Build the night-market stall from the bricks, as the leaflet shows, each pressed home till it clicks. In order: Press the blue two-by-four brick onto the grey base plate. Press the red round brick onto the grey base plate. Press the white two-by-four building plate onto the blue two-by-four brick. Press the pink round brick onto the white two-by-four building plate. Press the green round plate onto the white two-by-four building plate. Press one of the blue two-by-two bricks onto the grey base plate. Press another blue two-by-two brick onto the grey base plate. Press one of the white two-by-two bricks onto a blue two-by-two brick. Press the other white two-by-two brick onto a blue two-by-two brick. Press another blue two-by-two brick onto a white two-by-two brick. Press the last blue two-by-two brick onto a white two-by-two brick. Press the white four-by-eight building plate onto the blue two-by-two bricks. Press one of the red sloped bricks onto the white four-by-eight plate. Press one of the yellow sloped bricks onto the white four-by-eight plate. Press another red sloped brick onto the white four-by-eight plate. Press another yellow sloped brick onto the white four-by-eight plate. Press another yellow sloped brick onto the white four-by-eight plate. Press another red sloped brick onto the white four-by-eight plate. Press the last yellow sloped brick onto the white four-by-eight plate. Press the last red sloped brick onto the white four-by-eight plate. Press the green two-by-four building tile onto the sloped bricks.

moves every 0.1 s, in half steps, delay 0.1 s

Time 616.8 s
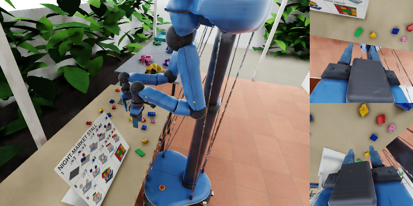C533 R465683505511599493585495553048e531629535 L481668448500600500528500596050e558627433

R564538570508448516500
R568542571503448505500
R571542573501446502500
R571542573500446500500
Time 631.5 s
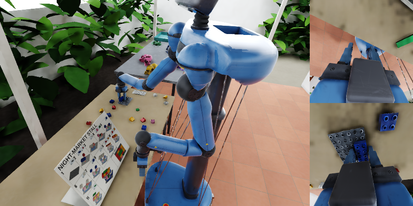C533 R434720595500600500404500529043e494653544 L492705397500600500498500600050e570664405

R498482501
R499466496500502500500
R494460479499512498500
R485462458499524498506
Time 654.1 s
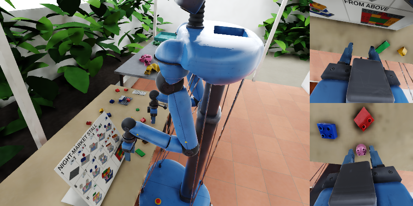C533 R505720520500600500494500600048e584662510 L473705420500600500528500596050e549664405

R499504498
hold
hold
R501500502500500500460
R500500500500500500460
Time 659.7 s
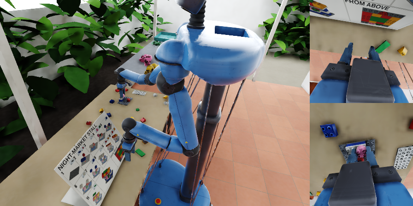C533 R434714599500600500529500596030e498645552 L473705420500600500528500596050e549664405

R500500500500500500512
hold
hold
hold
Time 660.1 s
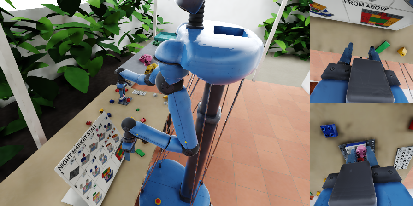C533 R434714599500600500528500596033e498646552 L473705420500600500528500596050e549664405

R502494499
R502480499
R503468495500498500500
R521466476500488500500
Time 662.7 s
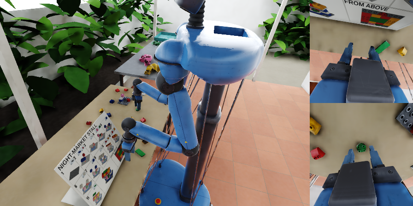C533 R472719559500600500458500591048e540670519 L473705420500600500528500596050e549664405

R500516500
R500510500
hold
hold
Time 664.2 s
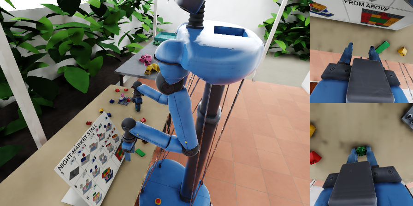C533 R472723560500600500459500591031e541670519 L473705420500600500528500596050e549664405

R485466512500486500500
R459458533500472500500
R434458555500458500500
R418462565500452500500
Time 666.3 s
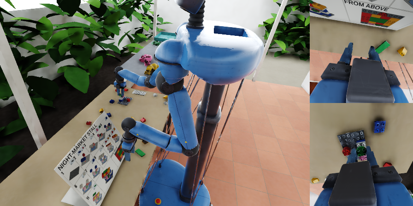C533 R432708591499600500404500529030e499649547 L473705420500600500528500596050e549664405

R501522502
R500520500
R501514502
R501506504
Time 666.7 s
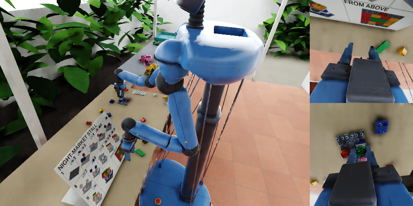C533 R432713591501600500405501530030e498648548 L473705420500600500528500596050e549664405

R501504504
R501508502
R500516500
R500520500
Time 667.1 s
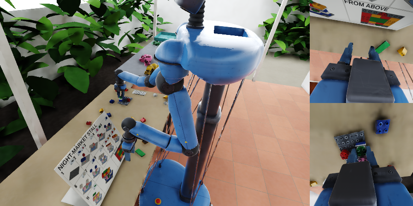C533 R432715592500600500405500530030e498648548 L473705420500600500528500596050e549664405

R502520499
hold
hold
R502508499
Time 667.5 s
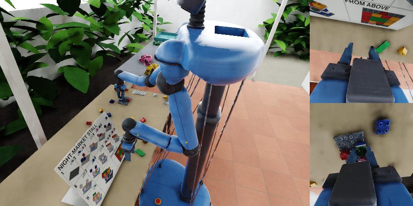C533 R432715592500600500405500530031e497647548 L473705420500600500528500596050e549664405

R502500499500500500512
hold
hold
hold
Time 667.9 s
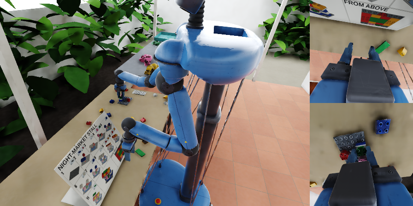C533 R432715592500600500405500530031e498648548 L473705420500600500528500596050e549664405

R500498500
hold
R498496501
R499482498
R497468490500504500500
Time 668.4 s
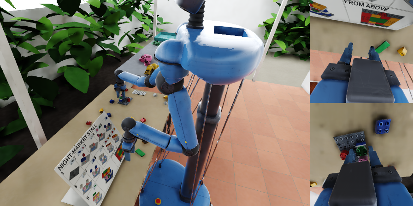C533 R432715592500600500405500530043e498648548 L473705420500600500528500596050e549664405

R490468461498518501500
R482474430498530501506
R477486413500534500500
R476496407499534498500
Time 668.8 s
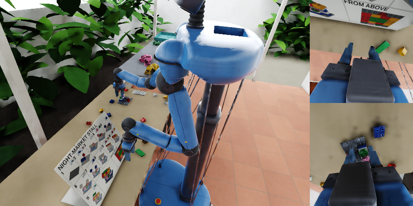C533 R430708584500600500409500542043e499651543 L473705420500600500528500596050e549664405

R476498407499536498500
R476500407500536500500
R474502408498536501500
R474500408498536501500
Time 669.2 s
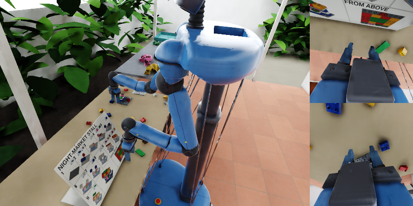C533 R424708563500600501424500565049e499654534 L473705420500600500528500596050e549664405

R476502409500534500500
R477506413500532500500
R481514428498528501500
R486518448498522501500
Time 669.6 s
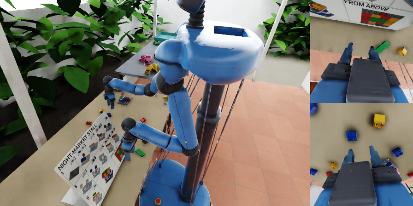C533 R419709543500600501444500583049e497654526 L473705420500600500528500596050e549664405

R492518471500512500500
R497516490
R499510498
hold
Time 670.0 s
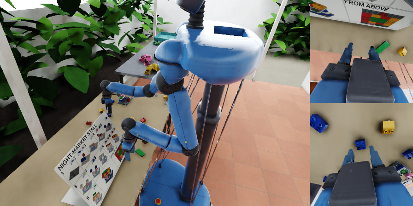C533 R417713536500600501453500588049e496654523 L473705420500600500528500596050e549664405

hold
hold
R500518500498500501500
R500534500
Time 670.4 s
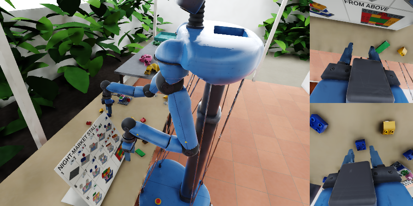C533 R417713535500600500453500588049e496654523 L473705420500600500528500596050e549664405

R500534500
R500526500
R500518500
R500510500
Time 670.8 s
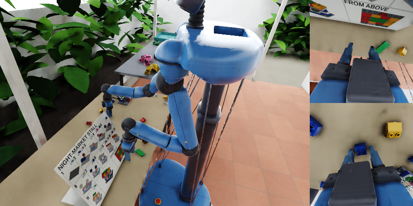C533 R417721535500600499453501588049e496654523 L473705420500600500528500596050e549664405

hold
hold
R502500499500500500460
R502500499500500500460
R500500500500500500460
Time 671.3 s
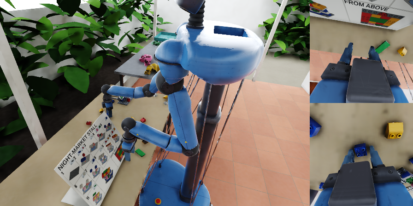C533 R417722535500600499453501588049e496653523 L473705420500600500528500596050e549664405

hold
R500500500500500500463
hold
hold
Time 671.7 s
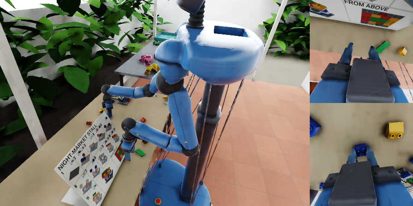C533 R417722535500600499453501588031e496653523 L473705420500600500528500596050e549664405

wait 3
R503484505500496500500
R506468515500492500500
R517464541500486500500
R528468567500478500500
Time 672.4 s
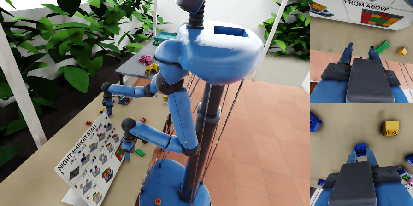C533 R418718537500600500450500587031e497654524 L473705420500600500528500596050e549664405

R534474582500474500500
R535478588500472500500
R536482590500472500500
R536482592502472499500
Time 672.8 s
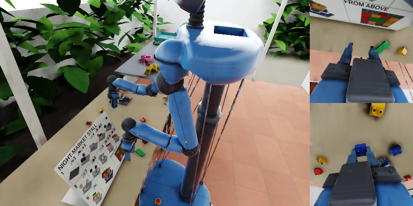C533 R426712557500600499432501574031e501656530 L473705420500600500528500596050e549664405

R538482589502472499500
R538482589502472499500
R536480590502472499500
R536480590500472500500
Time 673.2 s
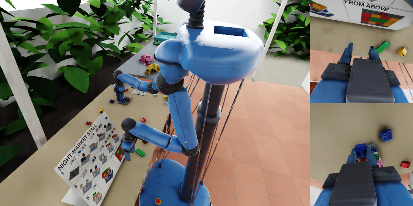C533 R434708577500600500418500557031e504655538 L473705420500600500528500596050e549664405

R535484588500472500500
R534484584500474500500
R532488574502478499500
R525494564502480499500
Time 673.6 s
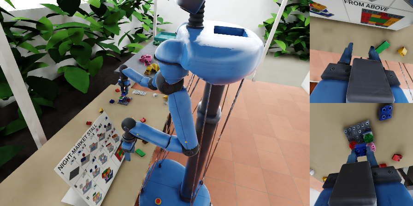C533 R441704596500600499408500539031e504653547 L473705420500600500528500596050e549664405

R521504548500484500500
R513508536500490500500
R507512521502494499500
R502510508
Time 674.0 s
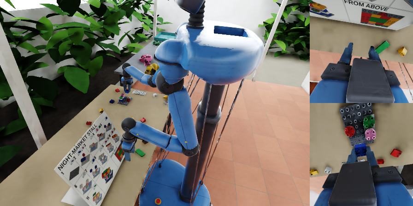C533 R445705606500600499404500529031e505650553 L473705420500600500528500596050e549664405

R502506499
hold
R500500500
hold
R500504500
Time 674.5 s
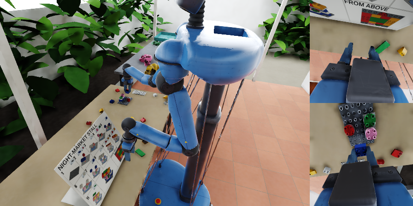C533 R445707606500600500404500529031e505650553 L473705420500600500528500596050e549664405

R500522500500502500500
R501542502
R501550502500502500500
R500546500
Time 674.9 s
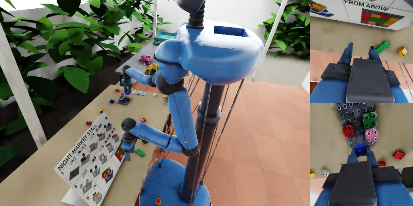C533 R445712607500600500404500530031e505650553 L473705420500600500528500596050e549664405

R497528497
R495510495
R495506497
R498508499
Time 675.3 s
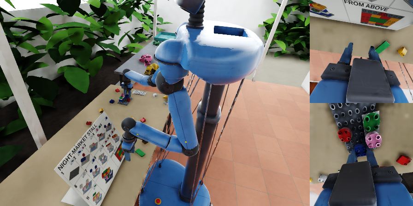C533 R445718606500600500405500530031e504649554 L473705420500600500528500596050e549664405

R500514500
R500522500
R502522499
hold
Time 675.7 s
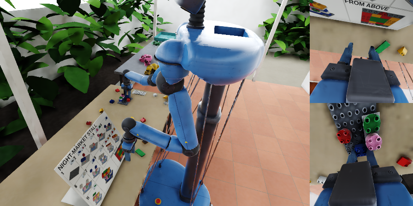C533 R444720606500600500405500530031e503648554 L473705420500600500528500596050e549664405

hold
R502510499
R502502499498500501512
hold
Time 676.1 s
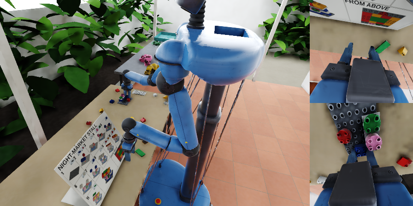C533 R444720606500600500405500530031e503648554 L473705420500600500528500596050e549664405

R502500499500500500500
hold
hold
R500500500
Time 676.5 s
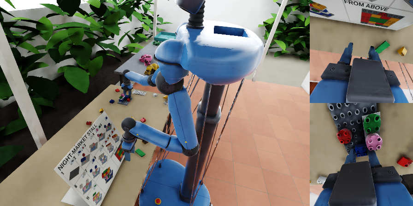C533 R445720606500600500405500530043e503649554 L473705420500600500528500596050e549664405

R500498500
R500480500
R500462500500506500500
R498448501499528502500
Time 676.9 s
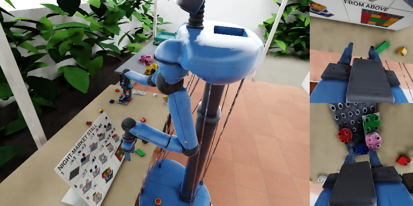C533 R444717606500600500405500531043e504649554 L473705420500600500528500596050e549664405

R495444497495550503506
R482452486494560502500
R465466476494564502500
R450484468495566503500
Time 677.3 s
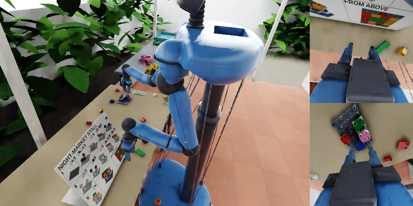C533 R442706604497600497423500564045e504649554 L473705420500600500528500596050e549664405

R445496465495568505500
R445502465496566507500
R445504465498566507500
R445506465497566505500
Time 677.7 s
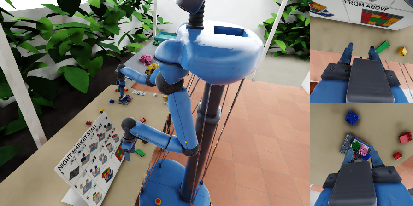C533 R430706596491600497465500594049e500648551 L473705420500600500528500596050e549664405

R446506467498566507500
R448510468500566506500
R453512469502560506500
R460514475502550506500
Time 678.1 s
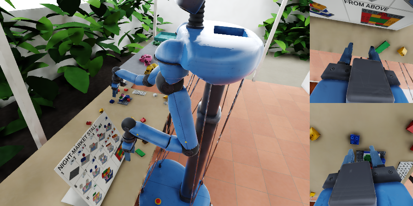C533 R418708589487599502514500599049e495646547 L473705420500600500528500596050e549664405

R471518483501540504500
R483518490501524502500
R492516494
R498510499
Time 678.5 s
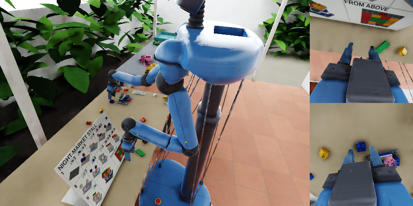C533 R412712585486599506538500592049e491644545 L473705420500600500528500596050e549664405

hold
hold
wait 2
R502518499
R502534499501500502500
